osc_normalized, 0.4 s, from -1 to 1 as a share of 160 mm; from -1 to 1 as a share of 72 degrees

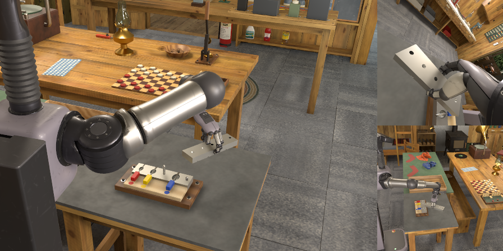R 491 -321 119, 1 0 -100, -60 -80 0, 46, tips 13 11 105, 19 70 105, 5 69 105, -8 35 47. Base. Camera -605 -501 816, 85 20 -49, 24 -97 3

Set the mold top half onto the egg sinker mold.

[-0.192, 0.305, 0.033, 0.000, -0.004, -0.304, 0.22, -0.008, 0.002, -0.002, 0.000, 0.000, 0.000, 0.000, 0.000, 0.000, 0.000, 0.006, -0.007, 0.000, 0.000, 0.000]
